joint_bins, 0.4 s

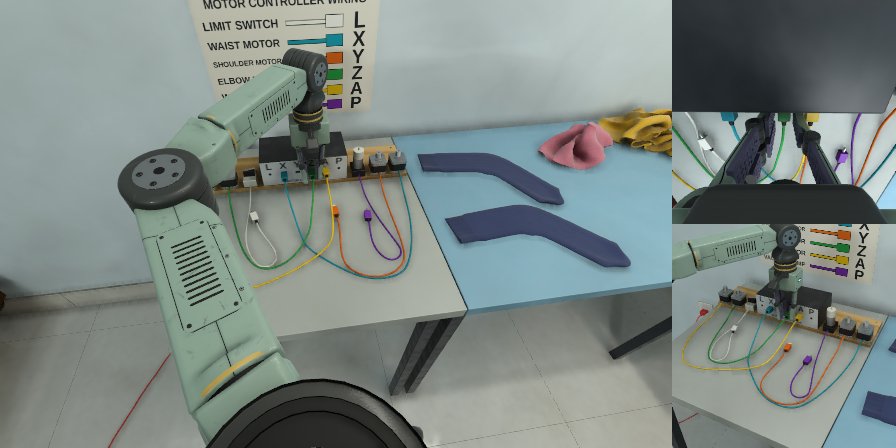R joints -30 94 89 68 87 92 142, 858 -43 65, -1 0 -100, 0 -100 0, 23. Torso joints 616. Camera 233 -11 582, 65 -9 -75, -14 -99 0

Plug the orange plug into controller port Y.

125 131 126 135 126 131 123 49 128
